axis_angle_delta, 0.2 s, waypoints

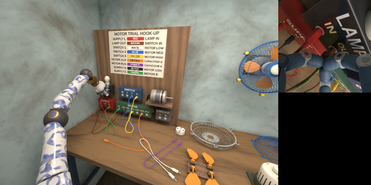R 703 277 208, 69 -6 -72, 30 -88 36, 2, tips 0 -11 132, 5 2 129, -9 6 132. Base. Camera -66 -306 547, 88 35 -33, 38 -93 2

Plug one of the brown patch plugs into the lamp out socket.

position: -0.2 -0.1 0.2; rotation: 0.08 1.00 0.01 0.8; gripper: 1.6; thumb: 0.0 -0.6 0.1; index: 0.9 0.6 0.4; middle: -0.5 0.2 0.0
base: 0.0 0.0 0.0
